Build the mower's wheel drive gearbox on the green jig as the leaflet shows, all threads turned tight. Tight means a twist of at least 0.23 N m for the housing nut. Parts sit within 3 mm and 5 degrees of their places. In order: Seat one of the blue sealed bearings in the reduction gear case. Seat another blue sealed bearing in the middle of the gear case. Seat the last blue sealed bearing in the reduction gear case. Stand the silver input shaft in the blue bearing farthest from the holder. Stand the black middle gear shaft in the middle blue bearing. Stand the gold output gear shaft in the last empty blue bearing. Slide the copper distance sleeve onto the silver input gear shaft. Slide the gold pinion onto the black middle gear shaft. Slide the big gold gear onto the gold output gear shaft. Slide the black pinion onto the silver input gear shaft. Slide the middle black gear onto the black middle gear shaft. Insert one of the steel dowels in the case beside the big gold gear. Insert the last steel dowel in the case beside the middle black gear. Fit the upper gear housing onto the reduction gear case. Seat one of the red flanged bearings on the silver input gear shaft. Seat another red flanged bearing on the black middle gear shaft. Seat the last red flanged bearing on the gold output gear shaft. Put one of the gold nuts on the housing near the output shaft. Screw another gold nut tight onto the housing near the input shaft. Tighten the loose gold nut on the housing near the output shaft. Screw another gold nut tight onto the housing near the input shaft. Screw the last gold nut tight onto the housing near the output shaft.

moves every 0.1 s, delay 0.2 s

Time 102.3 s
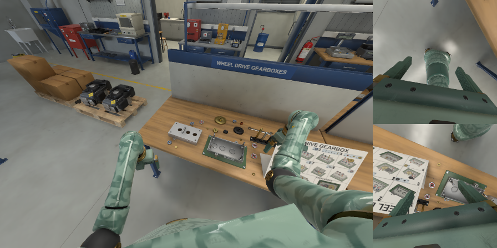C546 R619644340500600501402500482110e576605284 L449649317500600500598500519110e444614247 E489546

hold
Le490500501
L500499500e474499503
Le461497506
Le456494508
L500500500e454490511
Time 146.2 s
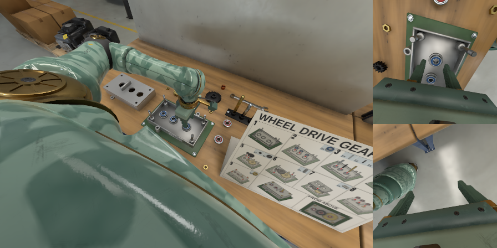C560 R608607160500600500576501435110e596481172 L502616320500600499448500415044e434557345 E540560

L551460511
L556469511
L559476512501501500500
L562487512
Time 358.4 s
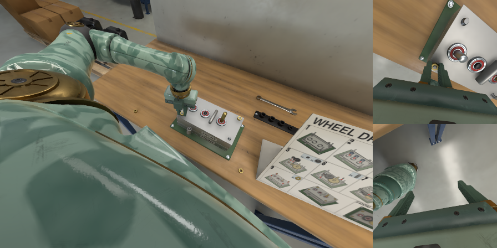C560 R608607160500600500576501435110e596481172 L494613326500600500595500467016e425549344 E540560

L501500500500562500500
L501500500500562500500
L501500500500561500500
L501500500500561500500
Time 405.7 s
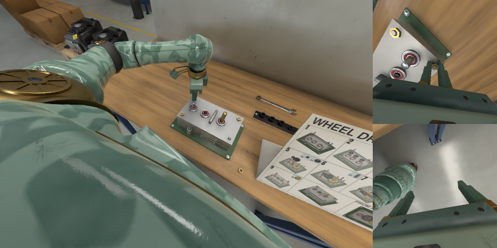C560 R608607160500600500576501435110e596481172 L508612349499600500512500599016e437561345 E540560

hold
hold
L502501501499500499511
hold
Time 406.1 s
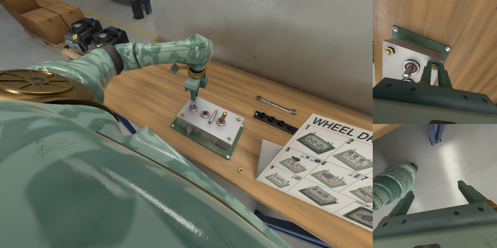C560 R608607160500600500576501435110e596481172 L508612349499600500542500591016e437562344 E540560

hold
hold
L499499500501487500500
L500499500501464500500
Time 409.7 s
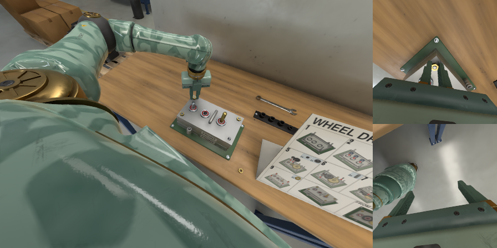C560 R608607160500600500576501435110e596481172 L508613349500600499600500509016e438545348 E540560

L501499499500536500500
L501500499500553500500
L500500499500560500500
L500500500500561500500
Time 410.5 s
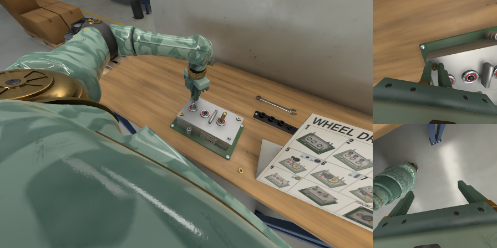C560 R608607160500600500576501435110e596481172 L508613349500600500544500410016e438549348 E540560

L499500501500561500500
L499500501500560500500
L499500502500560500500
L499500502500561500500
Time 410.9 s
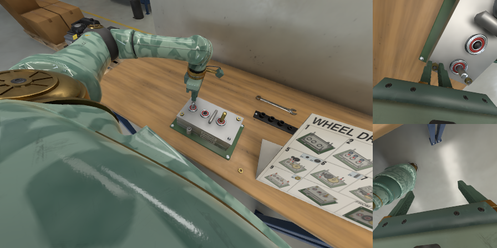C560 R608607160499600500576501435110e596481172 L508613349500600499460500408016e437552347 E540560

L500500502500561500500
L500500503500560500500
L500500503500561499500
L500500503501561499500
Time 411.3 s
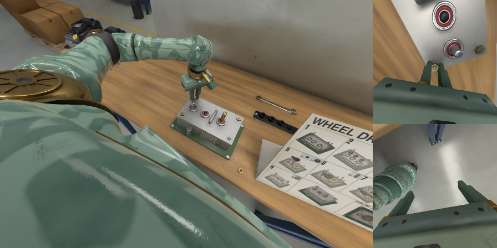C560 R608607160500600500576501435110e596481172 L508613349500600499404499472016e437554347 E540560

L501500503501560499500
L501500503501560499500
L502500503500560499500
L502500503500561499500
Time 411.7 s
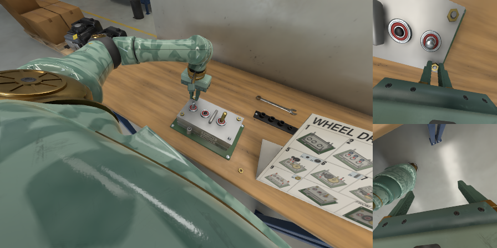C560 R608607160500600500576501435110e596481172 L508613349499600499417500555016e437557346 E540560

L502500502500561498500
L502500502500560498500
L503499502500560498500
L503499501500548499500
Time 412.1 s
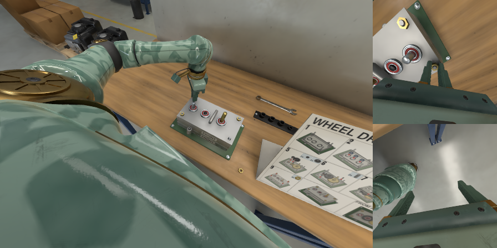C560 R608607160500600500576501435110e596481172 L508613349499600499489501599016e437560345 E540560

L503499501500525499500
hold
hold
hold
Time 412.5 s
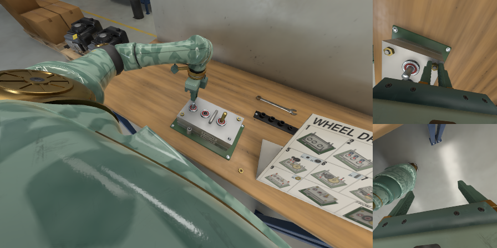C560 R608607160500600500576501435110e597481172 L508613349499600500542501591016e437562344 E540560

L502499501500499499511
hold
L502500500
hold
L499500499500487500500
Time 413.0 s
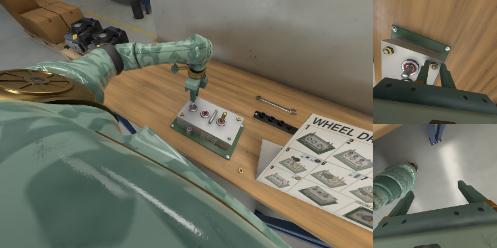C560 R608607160500600500576501435110e596481172 L508613349499600500542501591027e437562344 E540560

L499500500500464500500
L500500500500446500500
L500499500500440500500
L500499500500439500500
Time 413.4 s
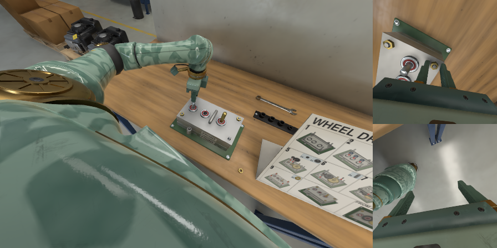C560 R608607160500600500576501435110e596481172 L508613349500600499521501598027e437561344 E540560

L500499500500439500500
L500500499500439500500
L500499500500440500500
L499500500500440500500
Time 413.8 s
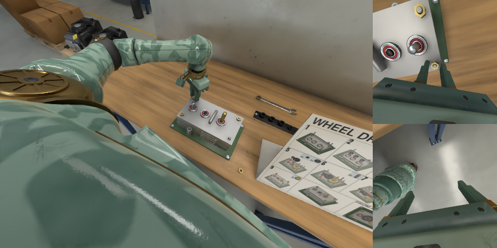C560 R608607160500600500576501435110e596481172 L508613349500600499438501579027e437558345 E540560

L499500500500439501500
L500499499500439501500
L500499499500440500500
L500500500500440500500
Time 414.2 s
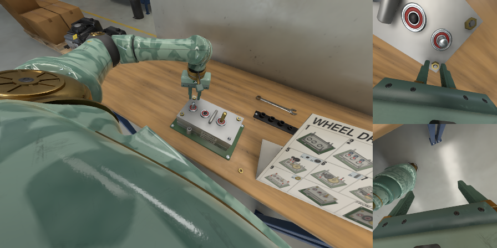C560 R608607160500600500576501435110e596481172 L508613349500600500400500503027e437555346 E540560

L499500500500439500500
L500499500500439500500
L500499499500439500500
L500499500500440500500
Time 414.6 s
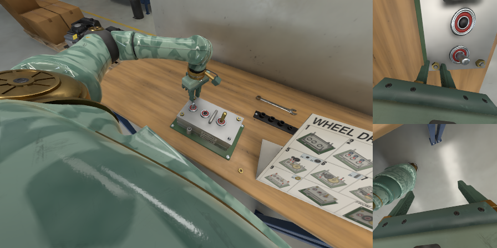C560 R608607160500600500576501435110e596481172 L508613349500600500433500426027e437552347 E540560

L499500500500440500500
L499500500500439500500
L500500499500439500500
L500499500500439500500
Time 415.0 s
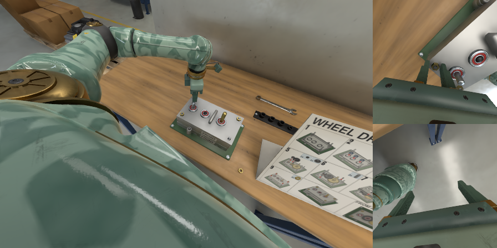C560 R608607160500600500576501435110e596481172 L508613349500600500513500401027e437550347 E540560

L500499500500439500500
L500499500500440500500
L499500499499440500500
L500500500500452500500
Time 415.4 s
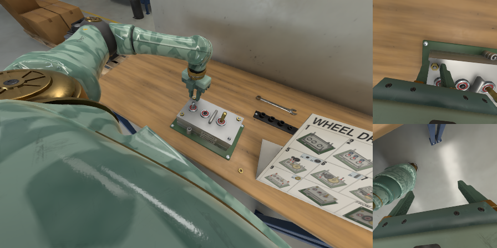C560 R608607160500600500576501435110e596481172 L508613349500600500585500447027e437547348 E540560

L500500500500475500500
hold
hold
L499499500500500500473
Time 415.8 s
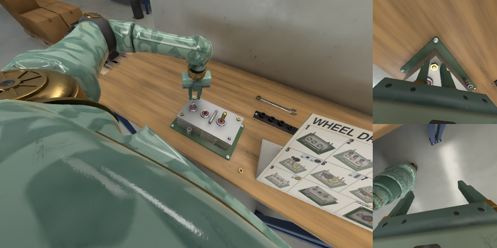C560 R608607160500600500576501435110e596481172 L508613349500600500600500509027e438546348 E540560

hold
hold
hold
L501500500500505500500
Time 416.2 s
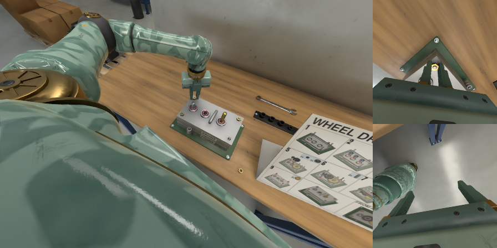C560 R608607160500600500576501435110e596481172 L508613349500600500600500510016e438546348 E540560

L501500500500525500500
L501500500500546500500
L501500500500558500500
L500500500500560500500
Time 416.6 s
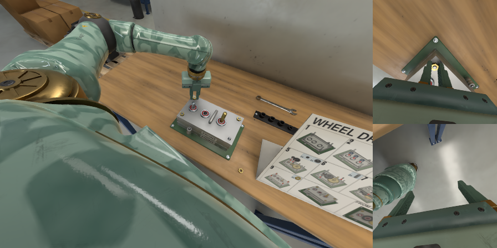C560 R608607160500600500576501435110e596481172 L508613349500600500600500496016e438546348 E540560

L500500500500561500500
L500500500500560500500
L500500500499560500500
L500500500499561500500
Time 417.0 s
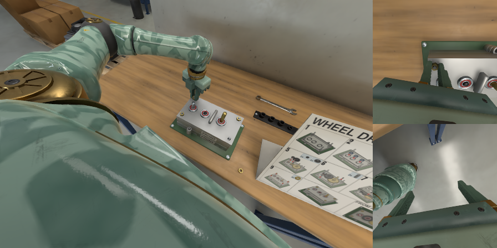C560 R608607160499600500576501435110e596481172 L508613349500600500563500422016e437549348 E540560

L500500501500561499500
L499500501500561499500
L499500501500560499500
L500500502500560500500
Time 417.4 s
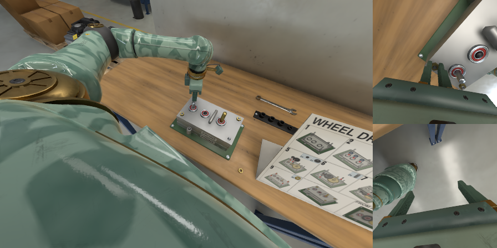C560 R608607160500600500576501435110e596481172 L508613349500600499470500405016e437552347 E540560

L500500502500561500500
L500500502500561500500
L500500503500561499500
L500500503500560499500
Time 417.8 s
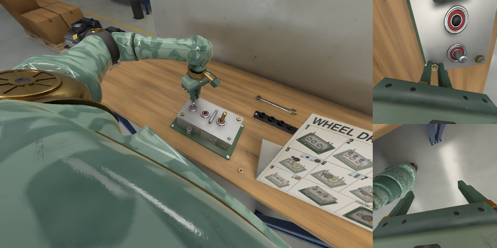C560 R608607160500600500576501435110e596481172 L508613349500600499412499452016e437554347 E540560

L501500503501560499500
L501500503501560499500
L501500503501561499500
L502500503500561499500
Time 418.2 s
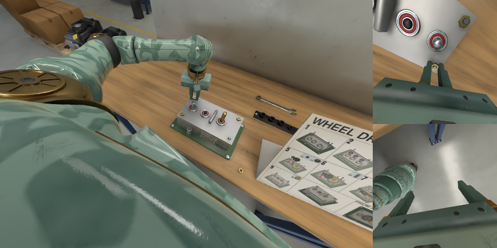C560 R608607160500600500576501435110e596481172 L508613349499600499407500536016e437557346 E540560

L502500502500560498500
L502500502500560498500
L502500502500561498500
L502500502500557499500
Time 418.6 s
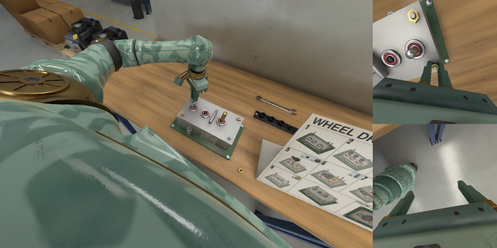C560 R608607160500600500576501435110e596481172 L508613349499600499467501595016e437559345 E540560

L502500501500536499500
L502500501500514499500
hold
hold
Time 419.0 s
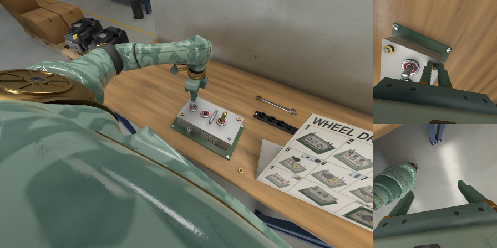C560 R608607160500600500576501435110e596481172 L508613349499600499540501592016e437562344 E540560

L502500501500499499511
hold
hold
L500499499
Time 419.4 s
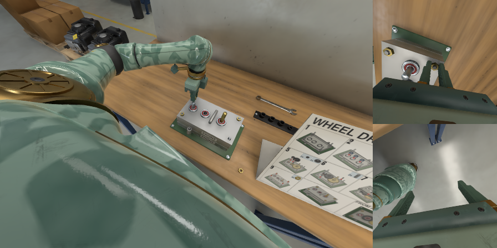C560 R608607160500600500576501435110e596481172 L508613349500600499542501591027e437562344 E540560

L500499499500496500500
L500499500500476500500
L500500500500454500500
L499500500500442500500
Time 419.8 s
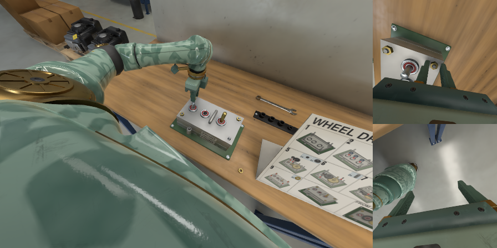C560 R608607160500600500576501435110e596481172 L508613349500600499540501592027e437562344 E540560

L499500499500440500500
L500499499500439500500
L500499500500439500500
L500500500500439501500
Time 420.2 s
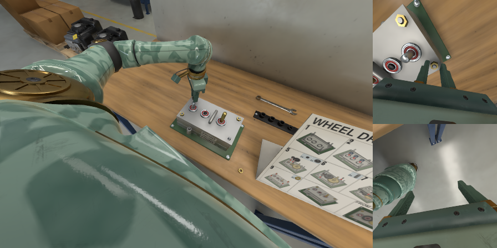C560 R608607160500600500576501435110e596481172 L508613349500600499468501595027e437559345 E540560

L500500500500439501500
L500499500500439500500
L499499500500439500500
L499499500500439500500
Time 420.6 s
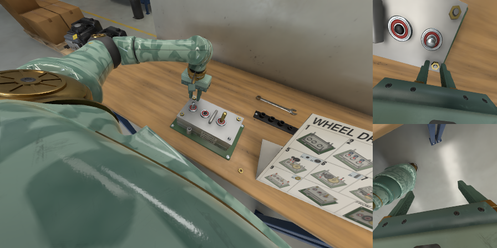C560 R608607160500600500576501435110e596481172 L508613349500600500407500536027e437556346 E540560

L500500499500440500500
L500500500500440500500
L500500500500440501500
L500499500500439501500
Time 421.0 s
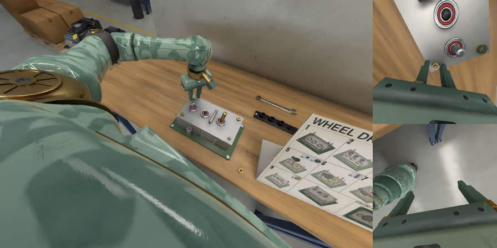C560 R608607160500600500576501435110e596481172 L508613349500600500413500451027e437554347 E540560

L500499499500439500500
L500499499500439500500
L499500500500439500500
L500500500500440500500
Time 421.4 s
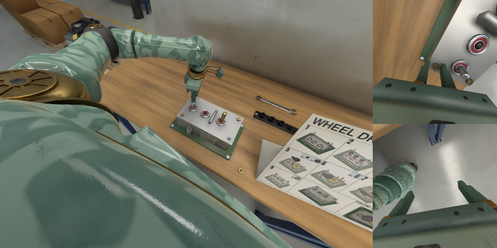C560 R608607160499600500576501435110e596481172 L508613349500600500492500400027e437550347 E540560

L500500500500440500500
L500499500500439500500
L499500499500439500500
L499499500500440500500
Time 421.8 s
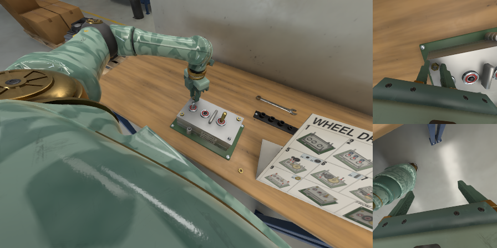C560 R608607160500600500576501435110e596481172 L508613349500600500563500422027e438548348 E540560

L500499500500444500500
L500499500500464500500
L500500499500486500500
hold
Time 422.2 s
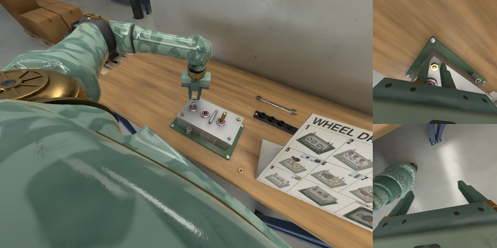C560 R608607160500600500576501435110e596481172 L508613349500600500600500504027e438546348 E540560

L500500500500500500500
L500500500500500500473
hold
hold
